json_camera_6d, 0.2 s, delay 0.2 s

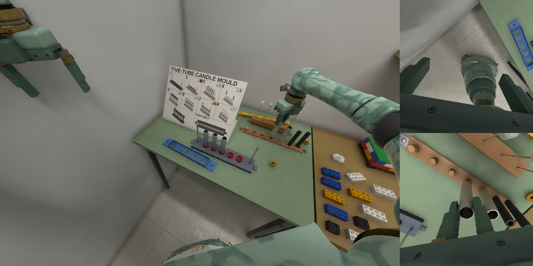R 389 -53 646, 1 68 73, 95 -23 20, 22. L -362 -113 342, -1 67 74, 98 -15 14, 110. Base. Camera 1379, 0 -67 -74
{"right": {"position": [0.389, -0.053, 0.646], "rotation": [-0.308, -0.694, 0.651, 0.951, -0.232, 0.202], "gripper": 0.022}, "left": {"position": [-0.362, -0.113, 0.342], "rotation": [-0.209, -0.725, 0.657, 0.978, -0.151, 0.145], "gripper": 0.110}, "base": [0.000, 0.000, 0.000]}

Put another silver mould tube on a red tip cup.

{"right": {"position": [0.321, -0.047, 0.607], "rotation": [-0.307, -0.695, 0.651, 0.952, -0.232, 0.201], "gripper": 0.013}, "left": {"position": [-0.362, -0.113, 0.342], "rotation": [-0.209, -0.725, 0.656, 0.978, -0.151, 0.144], "gripper": 0.110}, "base": [0.000, 0.000, 0.000]}
